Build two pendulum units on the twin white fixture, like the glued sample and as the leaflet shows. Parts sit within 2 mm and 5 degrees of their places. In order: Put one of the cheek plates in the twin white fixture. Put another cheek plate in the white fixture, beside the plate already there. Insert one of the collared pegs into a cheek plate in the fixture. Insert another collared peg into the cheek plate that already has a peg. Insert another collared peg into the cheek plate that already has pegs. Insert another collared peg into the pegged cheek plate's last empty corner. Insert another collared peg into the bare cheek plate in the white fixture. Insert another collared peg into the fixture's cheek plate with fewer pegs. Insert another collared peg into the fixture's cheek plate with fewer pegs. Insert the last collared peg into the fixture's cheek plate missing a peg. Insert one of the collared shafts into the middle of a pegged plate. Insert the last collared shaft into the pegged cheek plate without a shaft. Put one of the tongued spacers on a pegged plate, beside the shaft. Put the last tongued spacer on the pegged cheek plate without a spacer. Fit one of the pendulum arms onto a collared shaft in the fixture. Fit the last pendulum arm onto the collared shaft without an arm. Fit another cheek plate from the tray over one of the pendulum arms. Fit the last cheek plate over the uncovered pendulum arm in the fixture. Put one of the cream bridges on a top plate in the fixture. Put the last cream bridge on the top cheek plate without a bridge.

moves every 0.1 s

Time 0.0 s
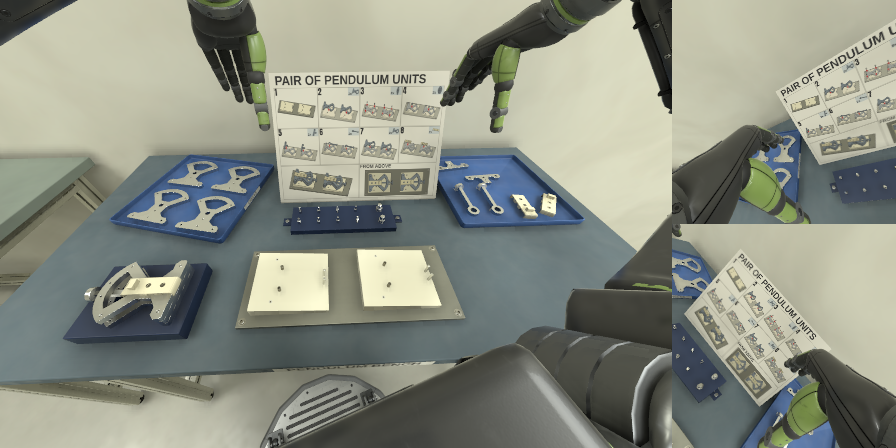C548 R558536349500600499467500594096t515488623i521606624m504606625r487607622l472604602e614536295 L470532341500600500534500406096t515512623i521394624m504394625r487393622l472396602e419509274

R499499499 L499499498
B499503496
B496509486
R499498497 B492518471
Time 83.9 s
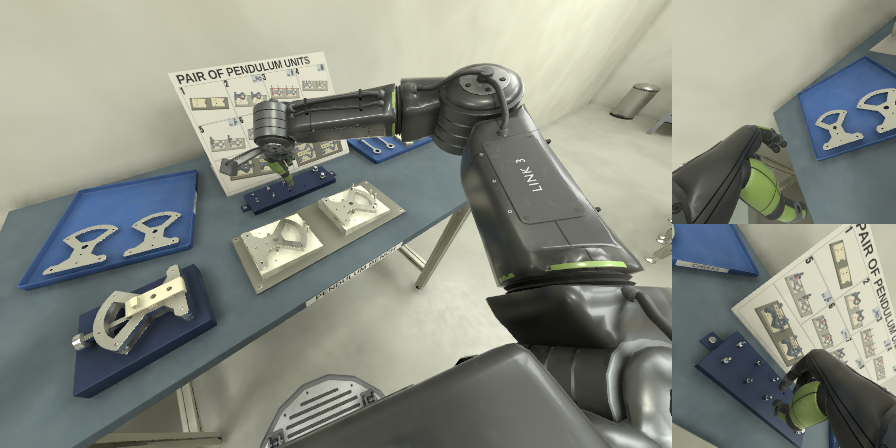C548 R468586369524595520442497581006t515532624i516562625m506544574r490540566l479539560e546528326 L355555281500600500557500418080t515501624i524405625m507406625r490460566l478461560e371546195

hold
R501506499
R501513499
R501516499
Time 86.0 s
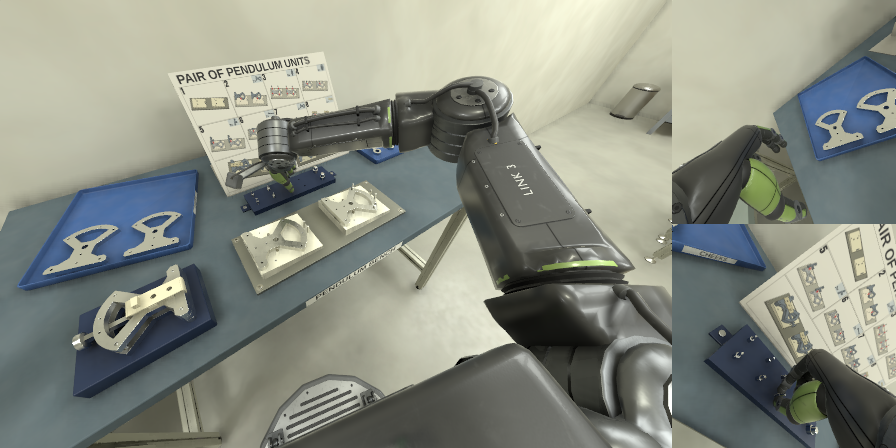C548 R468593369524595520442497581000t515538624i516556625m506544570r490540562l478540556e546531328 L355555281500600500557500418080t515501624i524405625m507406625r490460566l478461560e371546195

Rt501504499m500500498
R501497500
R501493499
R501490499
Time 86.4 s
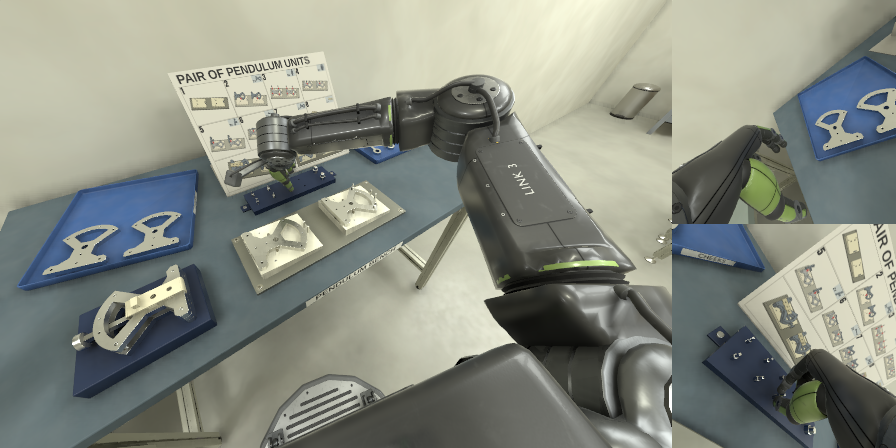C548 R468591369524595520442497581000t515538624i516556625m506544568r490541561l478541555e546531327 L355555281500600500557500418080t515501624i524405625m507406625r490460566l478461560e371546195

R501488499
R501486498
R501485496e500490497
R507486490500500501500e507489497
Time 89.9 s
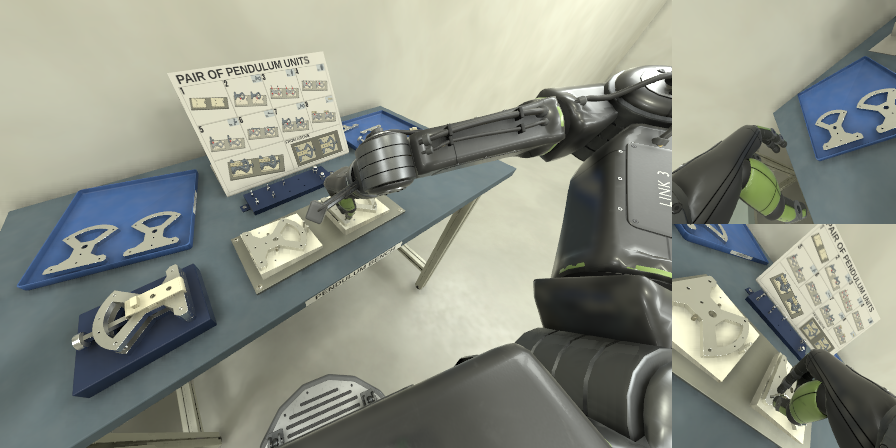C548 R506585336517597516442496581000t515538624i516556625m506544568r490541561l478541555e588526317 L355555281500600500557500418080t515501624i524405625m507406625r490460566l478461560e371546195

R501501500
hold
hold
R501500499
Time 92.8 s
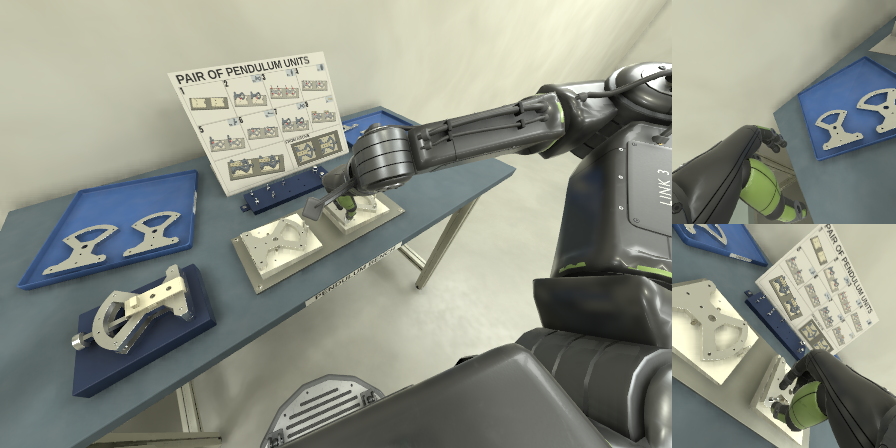C548 R504582336517597516442496581009t515530625i515564625m507543574r490540566l478539560e587525317 L355555281500600500557500418080t515501624i524405625m507406625r490460566l478461560e371546195

R482483512l501500500
R473493523501500499500e471492510
R466502532501500499500e463495513
R462504538502500498500
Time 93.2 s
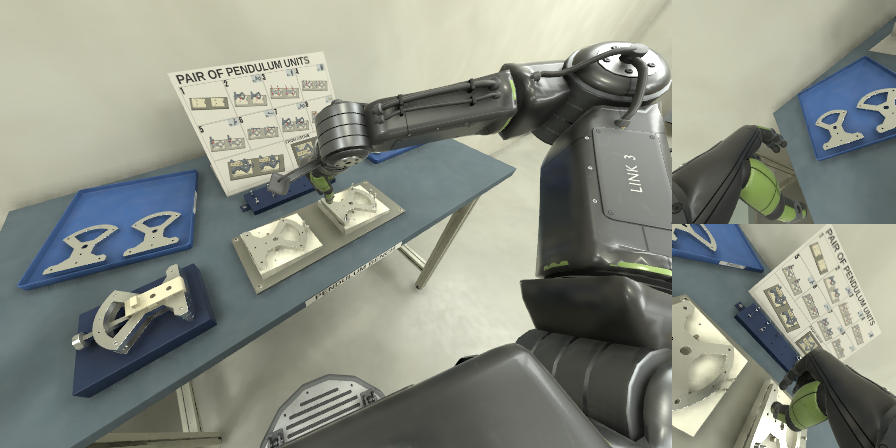C548 R492580347519597517442497581009t515530625i515564625m507543574r490540566l479539560e575522321 L355555281500600500557500418080t515501624i524405625m507406625r490460566l478461560e371546195

R460505540502500498500
R459505540502500499500
R460504540502500499500
R462504538502500499500e454509506
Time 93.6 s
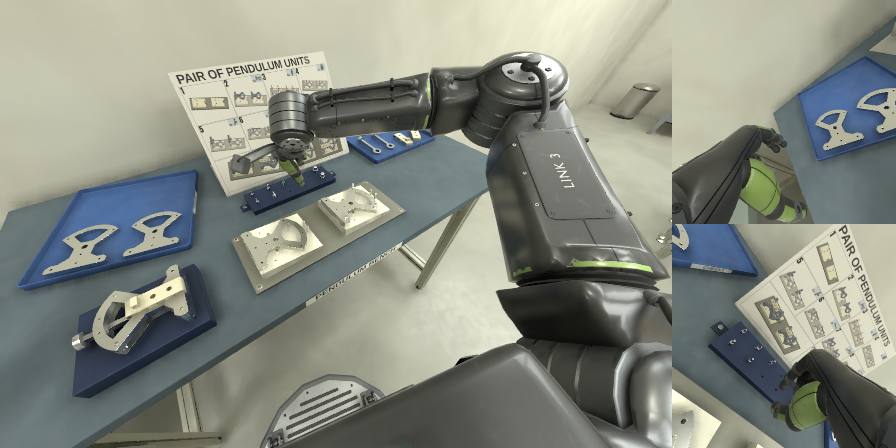C548 R474582364522596519442497582009t515530625i515564625m507543574r490540566l479539560e556525326 L355555281500600500557500418080t515501624i524405625m507406625r490460566l478461560e371546195

R466505534502500499500e457509503
R473506529e465509501
R483507521502500500500
R493507512
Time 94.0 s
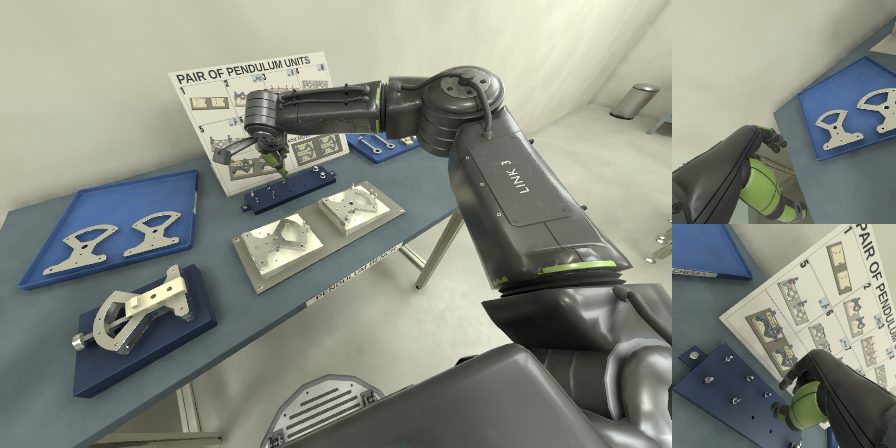C548 R464585375524595520442497582009t515530625i515564625m507543574r490540566l479539560e541528326 L355555281500600500557500418080t515501624i524405625m507406625r490460566l478461560e371546195

R499506505
hold
hold
hold
Rt500504499i500497499
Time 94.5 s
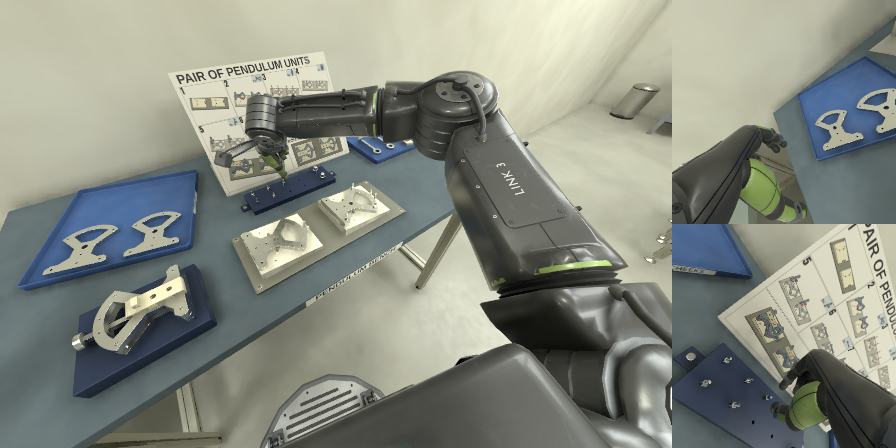C548 R463586376523595521442496582009t515530625i515564625m507543574r490540566l479539560e540530326 L355555281500600500557500418080t515501624i524405625m507406625r490460566l478461560e371546195

Rt501505499i501496499m500500498r500500498l500500498
Rt500503500i500498500m500501500r499500500l500500499
Rt500502500i500498500m500500499r500500498l500500499
Rt500502500i500498500m500500498r500500498l500500498
Rt500498500i500501500m500500501r500500501l500500501
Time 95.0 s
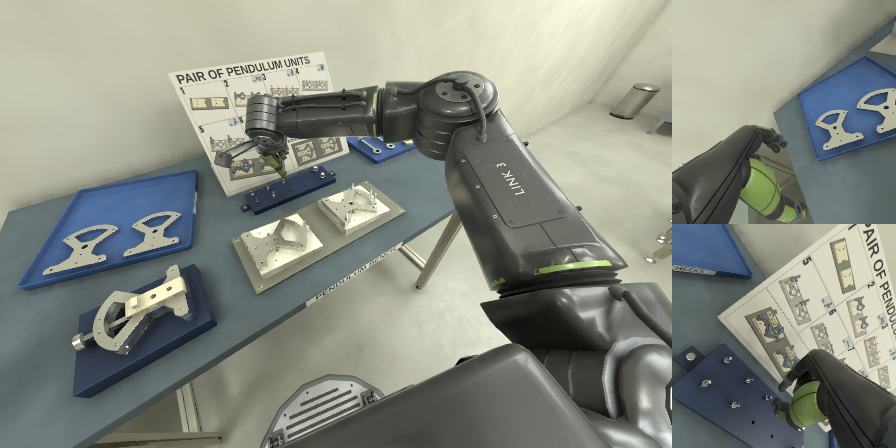C548 R463586376523595521442496582002t515534624i516560625m507543572r490540564l479539558e540530326 L355555281500600500557500418080t515501624i524405625m507406625r490460566l478461560e371546195

hold
R501503500
R501510500
R501515499
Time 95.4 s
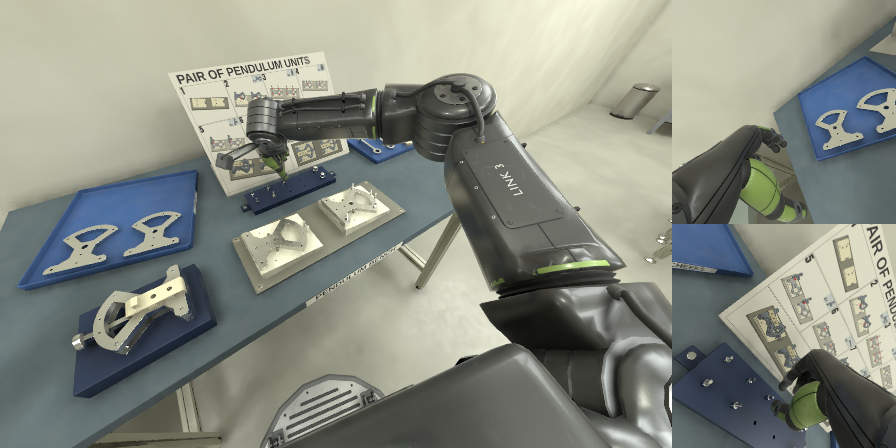C548 R463588377523595521442496582006t515532624i516561625m507544574r490540566l479539559e540531327 L355555281500600500557500418080t515501624i524405625m507406625r490460566l478461560e371546195

R501515499
R501510499
R502504499
hold
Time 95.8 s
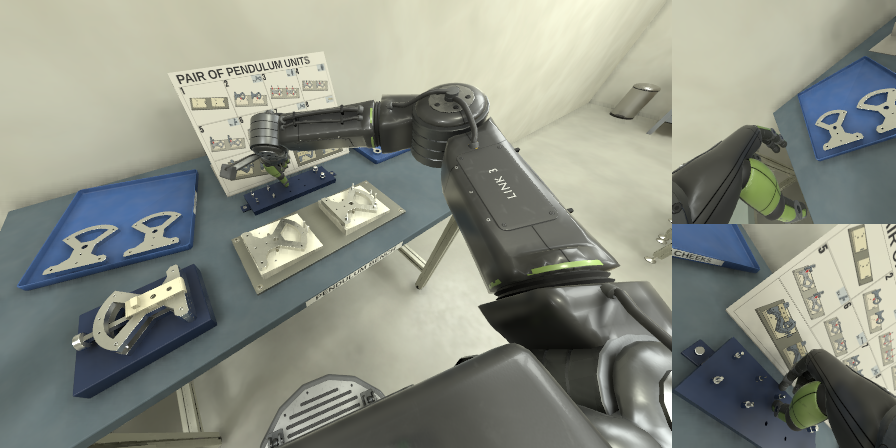C548 R463593376523595521442496581006t515532624i516562625m507544574r490540566l479539559e540533327 L355555281500600500557500418080t515501624i524405625m507406625r490460566l478461560e371546195

hold
hold
R501500500t500504501i500497501
hold
Rt500505500i500495500
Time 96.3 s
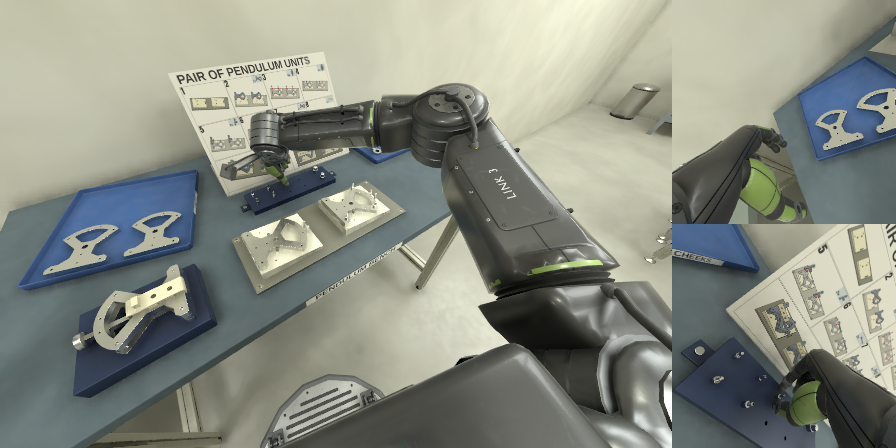C548 R463593376523595521442496582002t514535625i516559626m507544574r490540566l479539559e539533327 L355555281500600500557500418080t515501624i524405625m507406625r490460566l478461560e371546195

Rt501507500i501493500
Rt501507500i501494500
Rt502502499i501495499
Rt502505497i501494497m500500499r500500499l500500499
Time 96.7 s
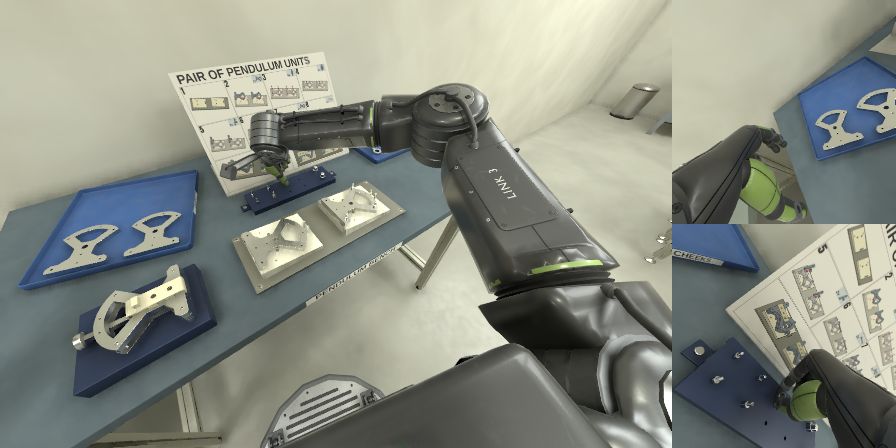C548 R463593376523595521442496582000t514537625i516555626m507544574r490540566l479539559e539533327 L355555281500600500557500418080t515501624i524405625m507406625r490460566l478461560e371546196

Rm500500497r500500497l500500497
Rt502506498
Rm500500497r500500497l501500498
hold
Rm500500498r500501498l500501499
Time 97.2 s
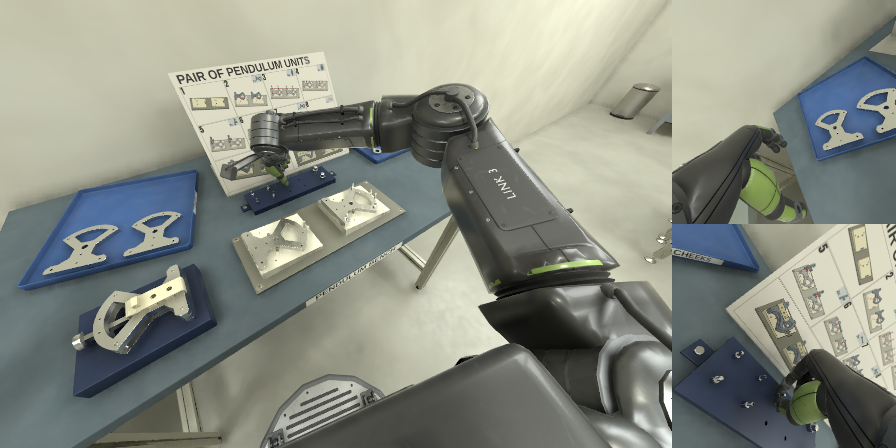C548 R463593376523595521442496582000t514537624i516555625m507544570r490540562l479540556e539533327 L355555281500600500557500418080t515501624i524405625m507406625r490460566l478461560e371546195

hold
R501498500
R501495500
R501491499500500500500
R501488499
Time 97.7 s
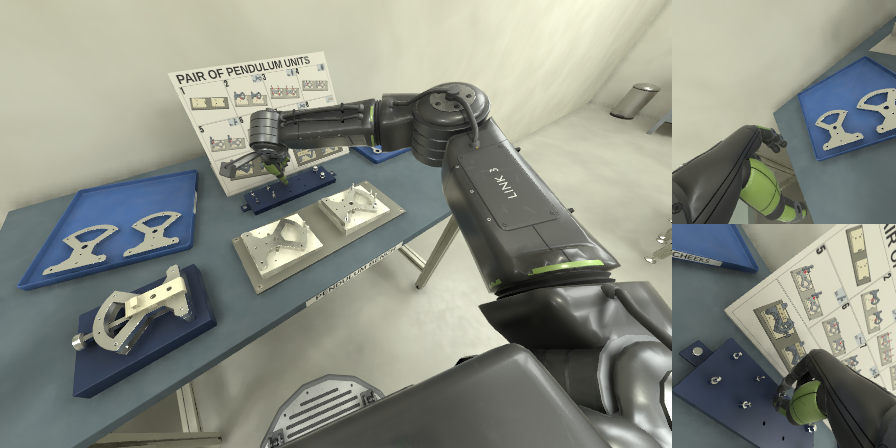C548 R463592376524595521442496582000t515537624i516555625m507544569r490541561l478540555e540533327 L355555281500600500557500418080t515501624i524405625m507406625r490460566l478461560e371546195

R500487498
R499485497
R504485493
R513486487499500501500e514487498
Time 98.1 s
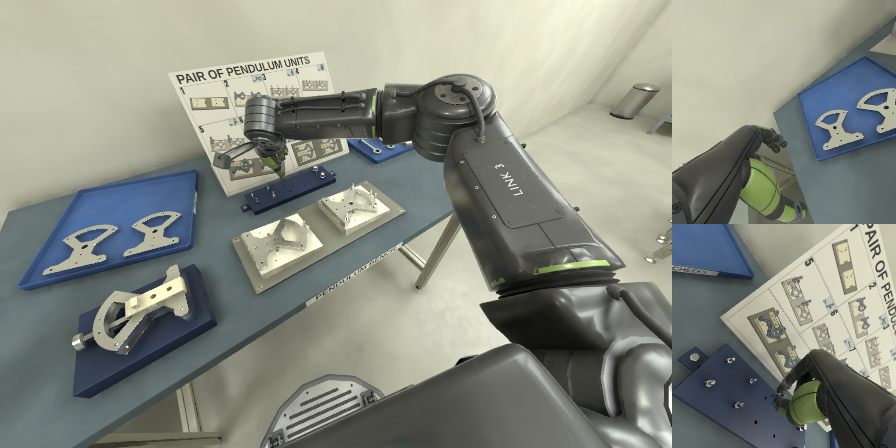C548 R463586375524595521442496582000t515537624i516555625m507544569r490541561l478540555e540530326 L355555281500600500557500418080t515501624i524405625m507406625r490460566l478461560e371546195

R525488480
R537489474498500502500
R545491469498500503500
R547492468498500503500e552491492
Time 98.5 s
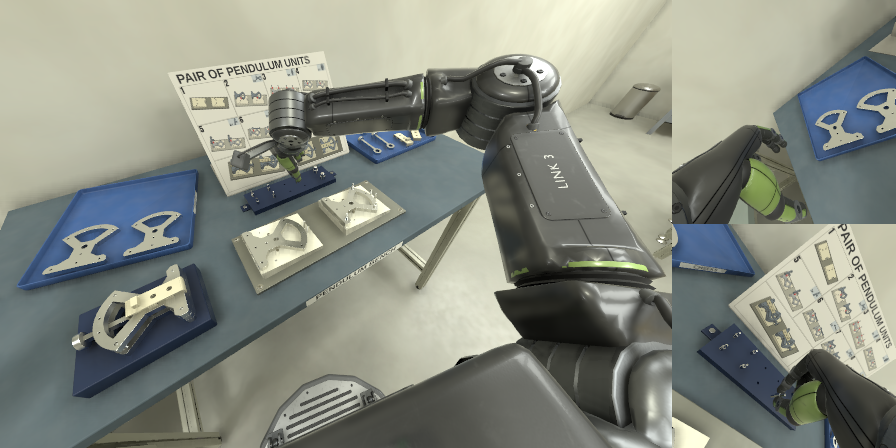C548 R477582364520596519442496582000t515537624i516555625m507544569r490541561l478540555e557525326 L355555281500600500557500418080t515501624i524405625m507406625r490460566l478461560e371546195

R543494470498500502500
R536497475498500502500t500505499m500500499l501500499
R526501483498500501500
R516505492
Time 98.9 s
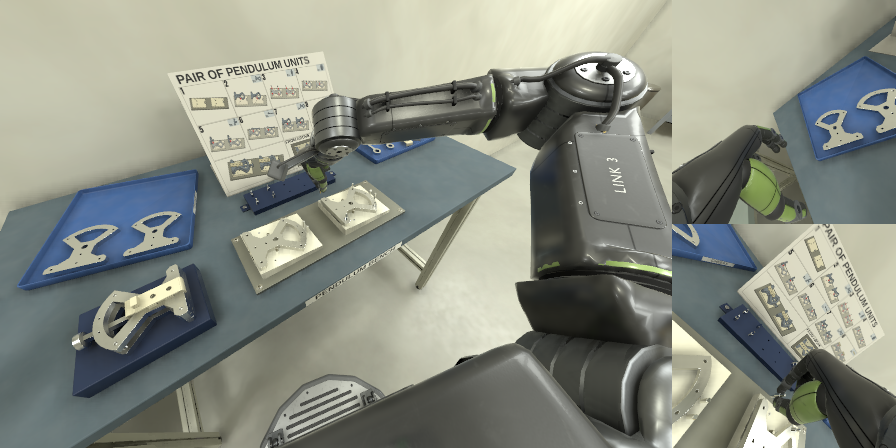C548 R492581354517597517442496581000t515537624i516555625m507544568r490541561l479540555e574524322 L355555281500600500557500418080t515501624i524405625m507406625r490460566l478461560e371546196

R508506497
R504503499499500500500
hold
hold
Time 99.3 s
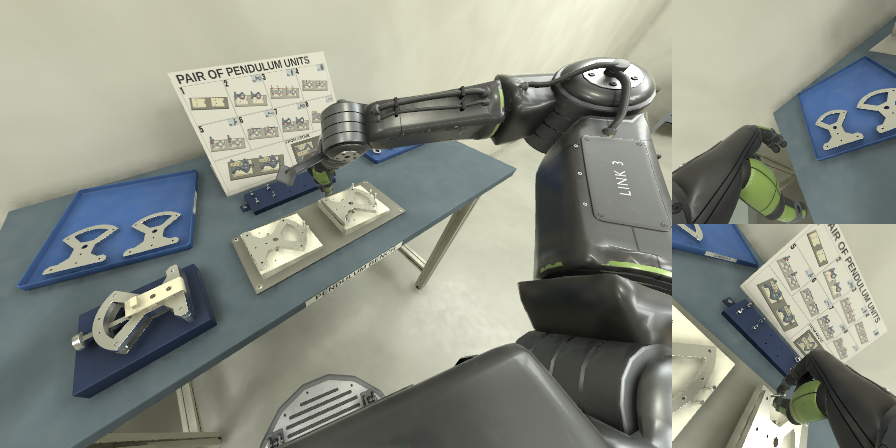C548 R494582353517597516442497581000t514537624i516555625m507544568r490541561l479540555e576525322 L355555281500600500557500418080t515501624i524405625m507406625r490460566l478461560e371546195

R501499500
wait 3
R502500499
R502502499
R503503499
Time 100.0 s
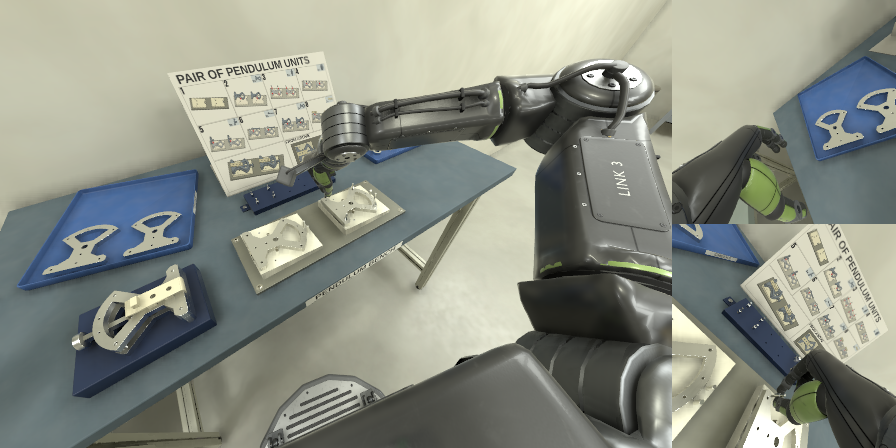C548 R494583353517597516442497582000t514537624i516555625m507544568r490541561l479540555e576526322 L355555281500600500557500418080t515501624i524405625m507406625r490460566l478461560e371546195

R503503499
R502502499
R501502499
hold
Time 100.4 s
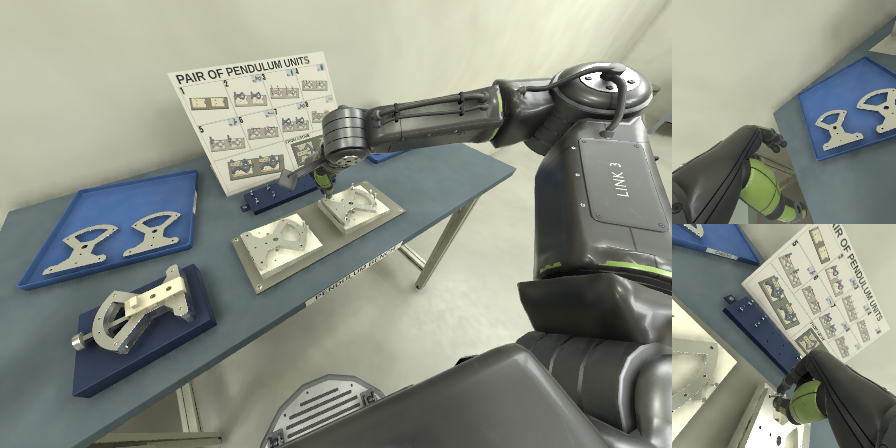C548 R494584353517597516442497582000t514537624i516555625m507544568r490541561l479540555e576526322 L355555281500600500557500418080t515501624i524405625m507406625r490460566l478461560e371546195

hold
R501500500
hold
R501500499
R501500499
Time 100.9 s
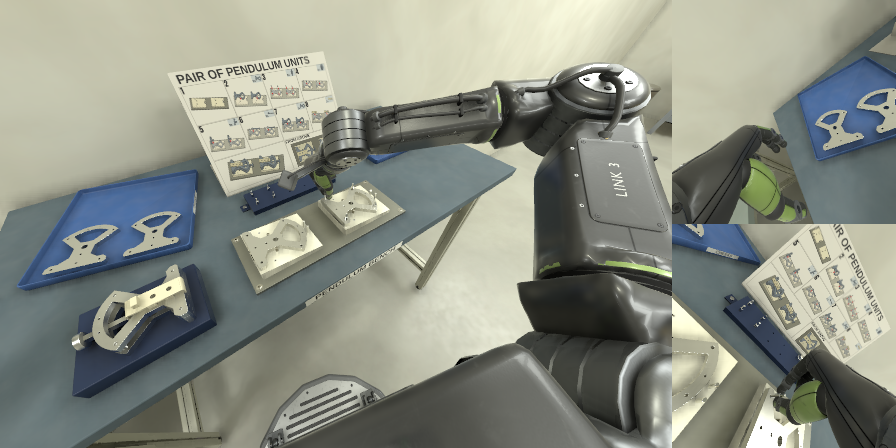C548 R494585353517597516442497582000t514537624i516555625m507544568r490541561l479540555e576526322 L355555281500600500557500418080t515501624i524405625m507406625r490460566l478461560e371546195

hold
R501500500
R501501500
hold
R501501499
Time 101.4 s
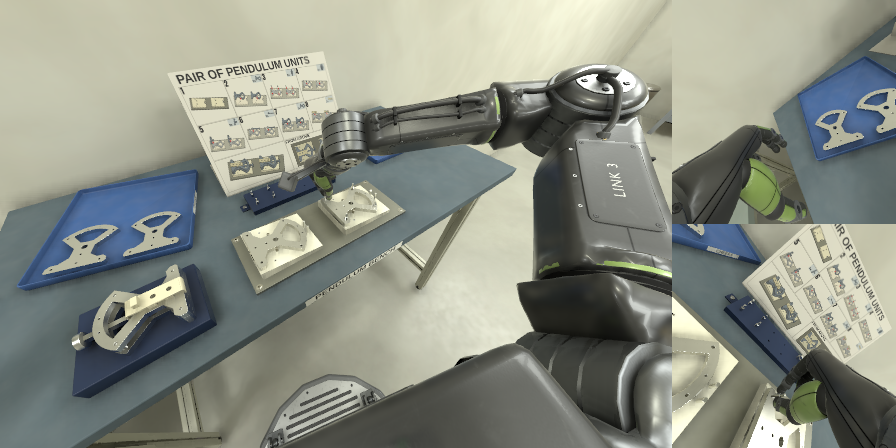C548 R494585353517597516442497582000t514537624i516555625m507544568r490541561l479540555e576527322 L355555281500600500557500418080t515501624i524405625m507406625r490460566l478461560e371546195

R501502499
R501502499t499505498
R501501499
hold
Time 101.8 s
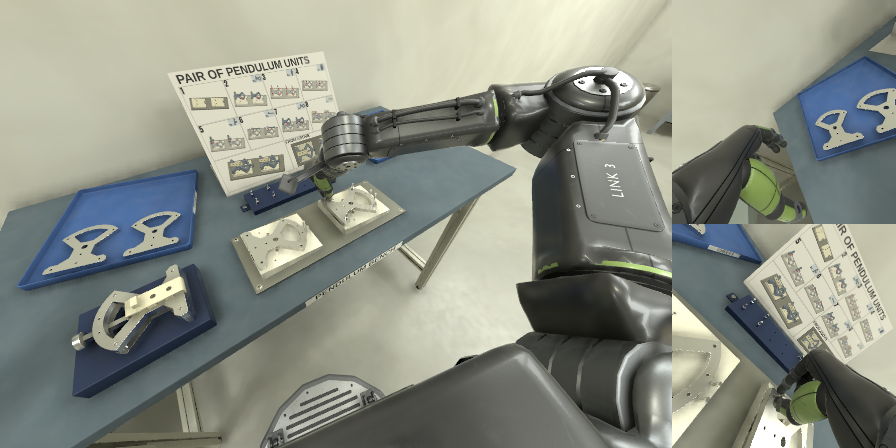C548 R494586353517597516442497581000t513537624i516555625m507544568r490541561l479540555e576527322 L355555281500600500557500418080t515501624i524405625m507406625r490460566l478461560e371546195

hold
hold
Rt500503499i500498499
Rt500500501i500499500
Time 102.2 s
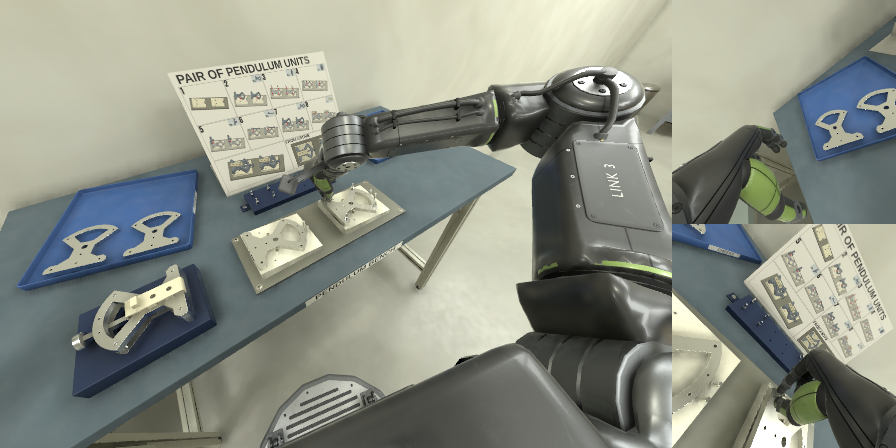C548 R494586353517597516442497582000t513537624i516556625m507544568r490541561l479540555e576527322 L355555281500600500557500418080t515501624i524405625m507406625r490460566l478461560e371546195

Rt500498500i500502500
Rt500496500i500504500
Rt501493499i499508499m500500502r500500501l500500501
Rt501495500i499507500m500499503r500500502l500500502
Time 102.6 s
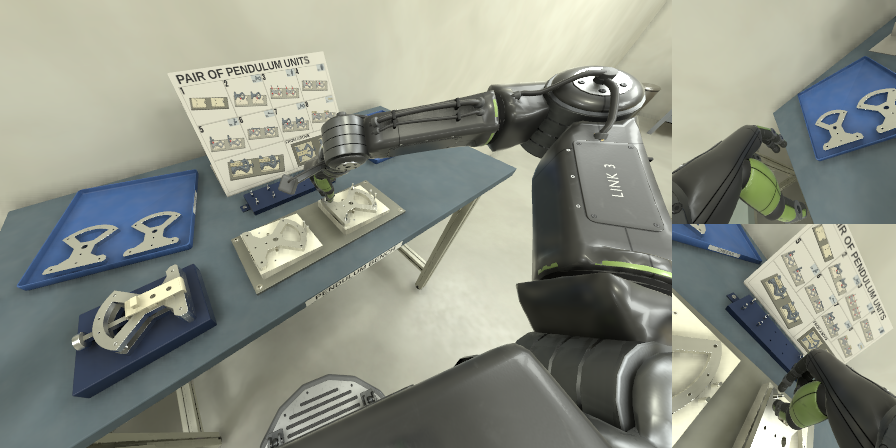C548 R494586353517597516442497582006t514532624i516561625m507544569r490541561l479540555e576527322 L355555281500600500557500418080t515501624i524405625m507406625r490460566l478461560e371546195

Rt501497500i499504500m500499503
Rm500500502r500500502l500500502
Rm500500502r500500502
Rm499500502r500500502l500500502
Rt501500500m499500502r500500502
Rl500499501
Rr500499501
R501496499
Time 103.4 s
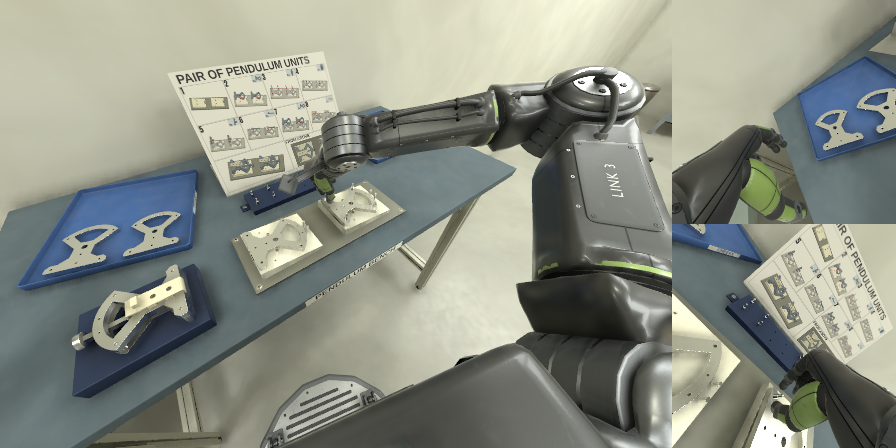C548 R494586353517597516442497582008t515530624i515564625m506543574r490541566l478539559e576527322 L355555281500600500557500418080t515501624i524405625m507406625r490460566l478461560e371546195

R500490498l501500501
R494484498
R486480499501500499500
R474485503e471487504
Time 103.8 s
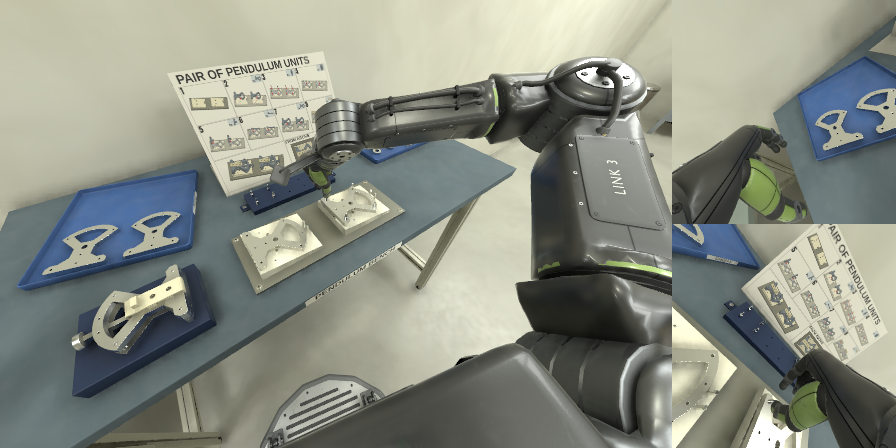C548 R491581353518597517442497582008t515530624i515564625m506543574r490540566l479539560e573524322 L355555281500600500557500418080t515501624i524405625m507406625r490460566l478461560e371546195

R462496509502500498500e457492507
R452505513502500498500e447498508
R448508515502500497500
R452507515502500498500
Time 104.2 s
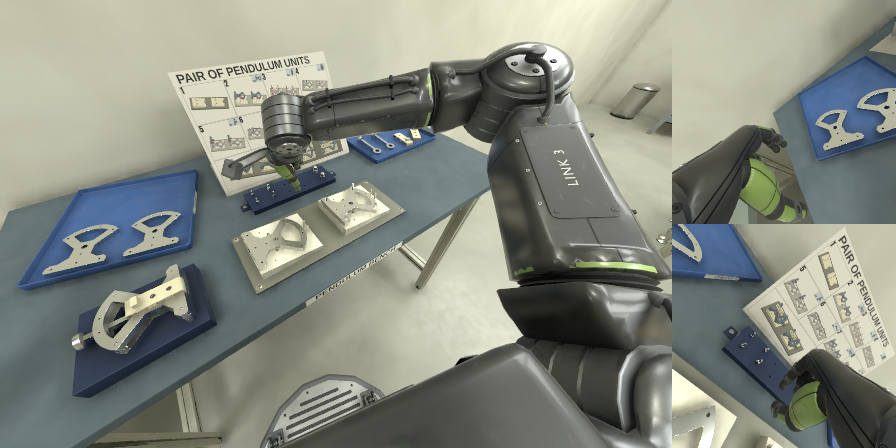C548 R472581358522596519442497582008t515530624i515564625m506543574r490540566l479539560e552523325 L355555281500600500557500418080t515501624i524405625m507406625r490460566l478461560e371546195

R461508512502500499500
R474509509502500499500
R487509506
R497507503
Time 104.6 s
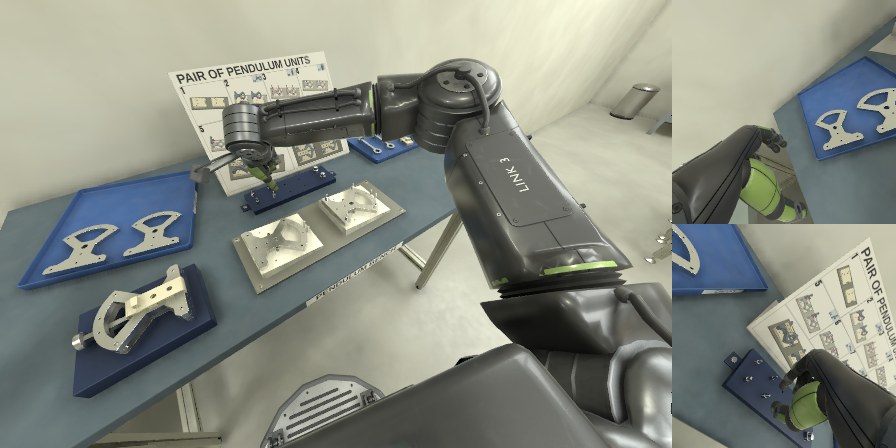C548 R459585362524595520442497582008t515530624i515564625m506543574r490540566l479539560e538527325 L355555281500600500557500418080t515501624i524405625m507406625r490460566l478461560e371546195

hold
hold
R501499499
hold
hold
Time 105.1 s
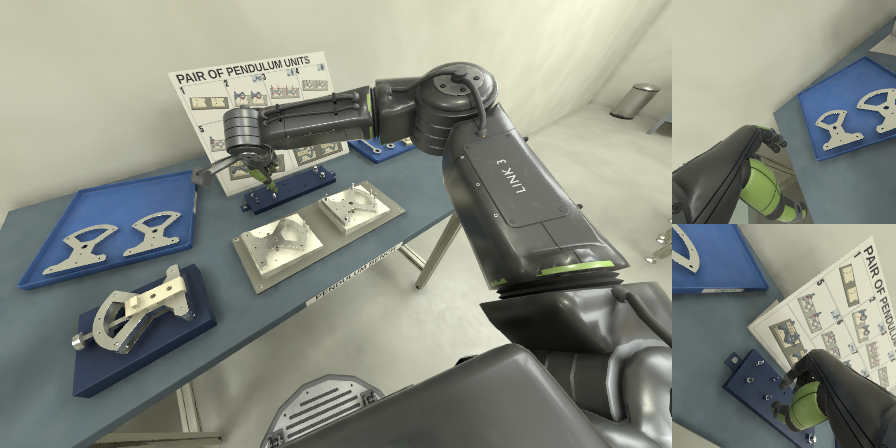C548 R459586362524595521442497582008t515530624i515564625m506543574r490540566l479539560e538527325 L355555281500600500557500418080t515501624i524405625m507406625r490460566l478461560e371546195

hold
Rt500504499i500496499m500501499r500500499l500500499
Rt500502500i500498500m500501501r499500500l500499500
Rt500503499i500497499m500501500r500500499l500500499
Ri500498500m500500498r500501498l500500498
Rt500500501i500499500m500499500r500501500l500501500
Rt500501500i500498500m500500499r500500499l500500499
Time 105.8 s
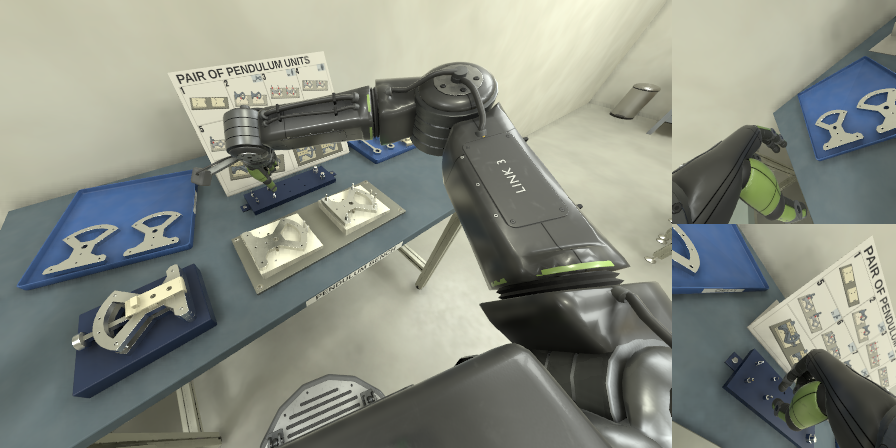C548 R459586362524595521442497582004t515533624i516560625m506543573r490541565l479540559e538527325 L355555281500600500557500418080t515501624i524405625m507406625r490460566l478461560e371546195

Rt500502500m500500498r500500498l500500498
Rt500498501i500502501m500500502r500500501l500499501
Rt500497501m500500502l500500502
Rm500500502
Rr500500501
hold
R501500500
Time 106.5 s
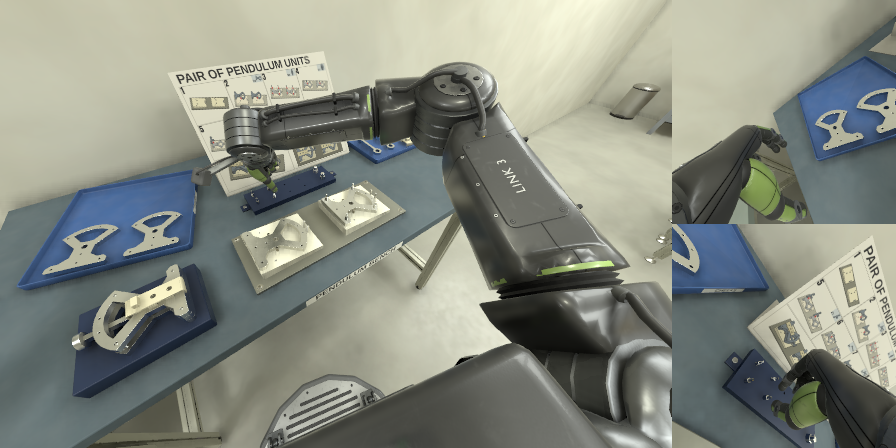C548 R459586362524595521442497582006t515532625i516562626m506543574r490540566l478539560e538527325 L355555281500600500557500418080t515501624i524405625m507406625r490460566l478461560e371546195

R501506500
R501513499
R501515499
R501512499
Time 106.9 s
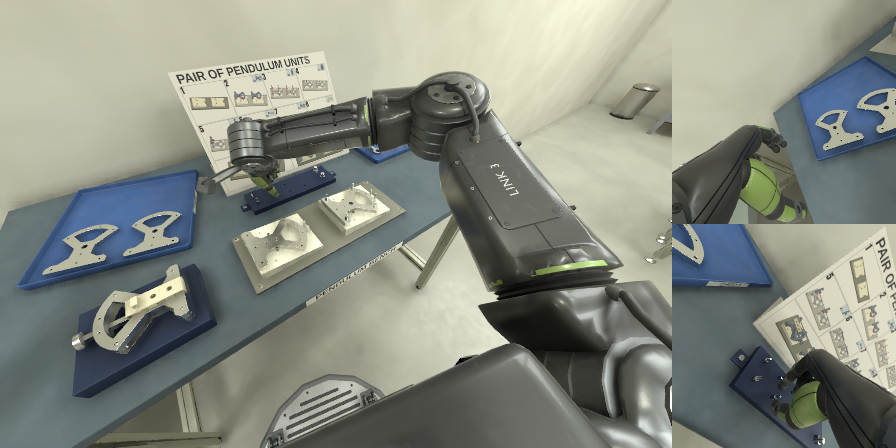C548 R459592363524595521442497582006t515532625i516562626m506543574r490540566l478539560e537530326 L355555281500600500557500418080t515501624i524405625m507406625r490460566l478461560e371546195

R501507499
Re498498499
hold
hold
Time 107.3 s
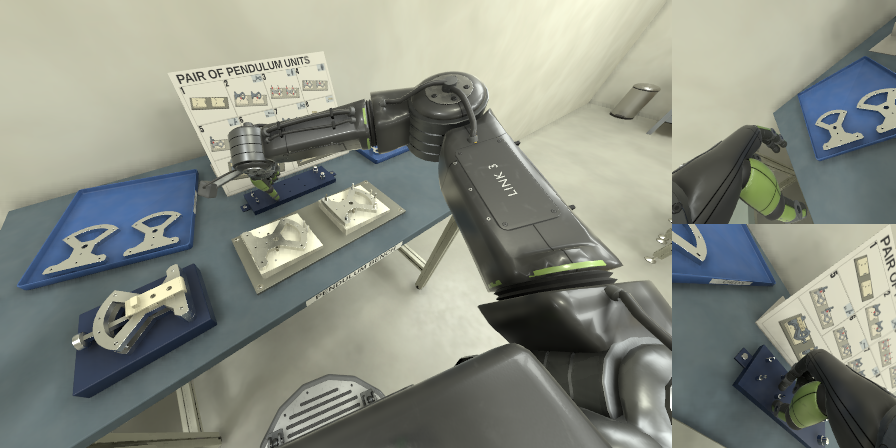C548 R459593362524595521442497581006t515532624i516562626m506543574r490540566l478539560e537530326 L355555281500600500557500418080t515501624i524405625m507406625r490460566l478461560e371546196

Rt500505500i500494500
hold
R502500501501500500500t501506500i501493500
Rt501505500i501493500
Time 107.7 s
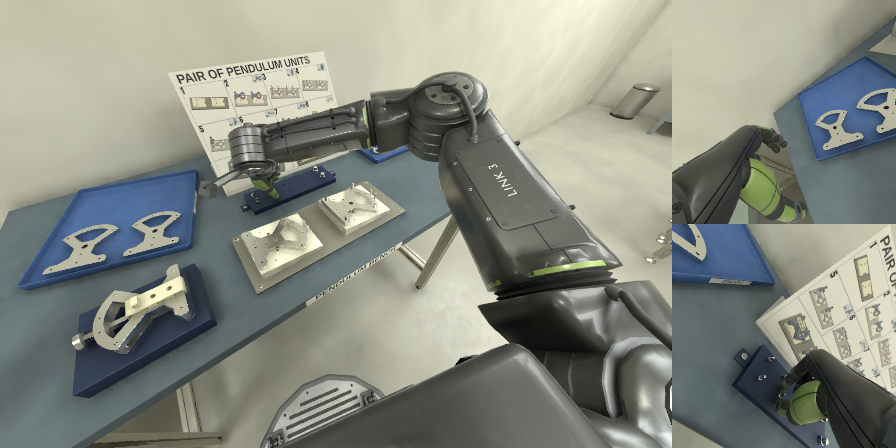C548 R459593363524595521442496581000t514536625i516556626m506543574r490540566l478539560e537530326 L355555281500600500557500418080t515501624i524405625m507406625r490460566l478461560e371546196

Ri501494499
R501500500t501505498i501494497m500500499r500500499l501500499
Rm500500497r500500497l501500498
Ri500497499l500500497
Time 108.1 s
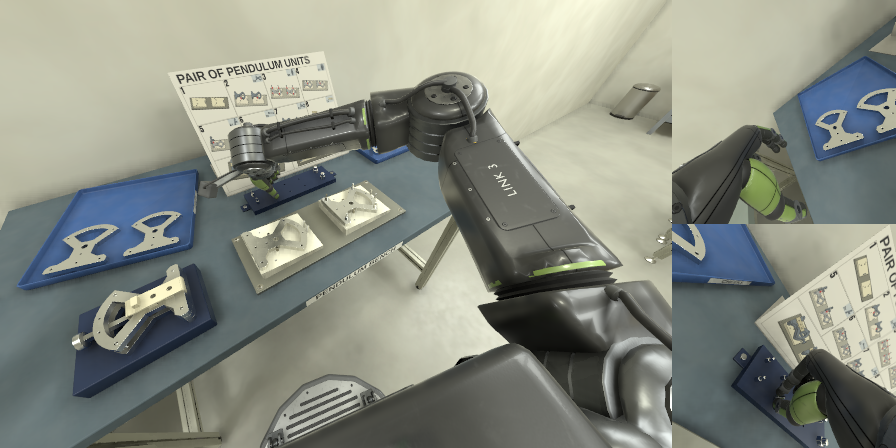C548 R459593363524595521442496581000t514535625i517552626m506543572r490540564l479539558e537530326 L355555281500600500557500418080t515501624i524405625m507406625r490460566l478461560e371546196

Ri500498499m500500497r500500497
Rm500500497l500501498
hold
Rr500501499
hold
R501500500
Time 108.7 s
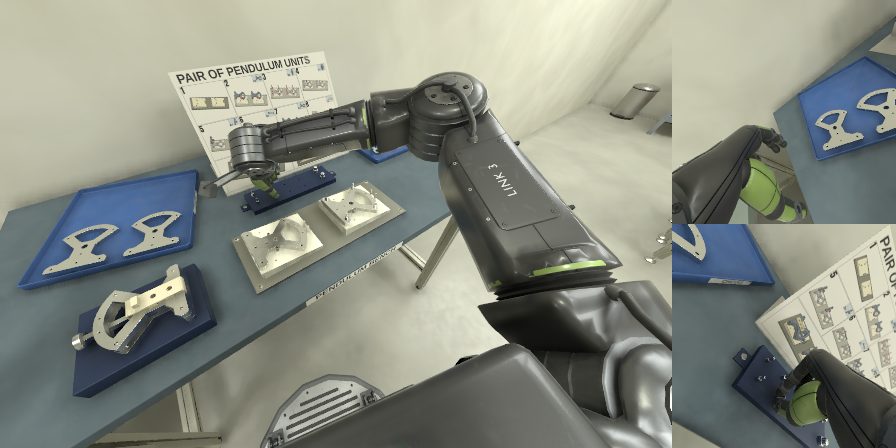C548 R459593363524595521442496581000t514535625i516552626m506543569r490541561l479540556e537530326 L355555281500600500557500418080t515501624i524405625m507406625r490460566l478461560e371546196

hold
R501500500
hold
hold
R501497500
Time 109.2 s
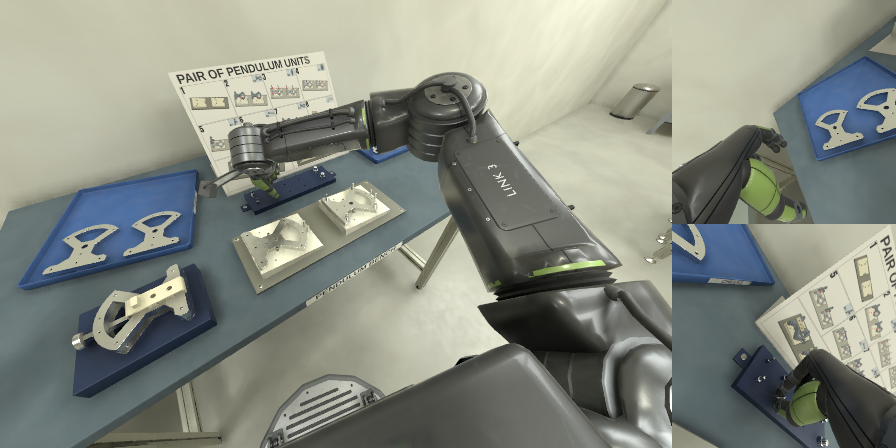C548 R459593363524595521442496581000t514535625i516552626m506543569r490541561l479540556e537530326 L355555281500600500557500418080t515501624i524405625m507406625r490460566l478461560e371546196

R501494500
R501489500
R501487499
R500486498
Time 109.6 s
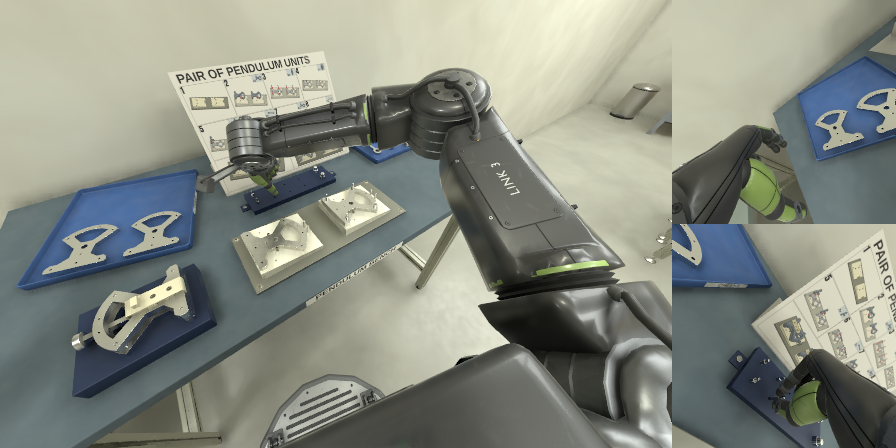C548 R459589363524595521442496582000t514535625i517552626m506543569r490541561l479540556e537529326 L355555281500600500557500418080t515501624i524405625m507406625r490460566l478461560e371546195

R500485495
R504486487500500501500
R510488478499500501500
R518490468499500501500e518486498
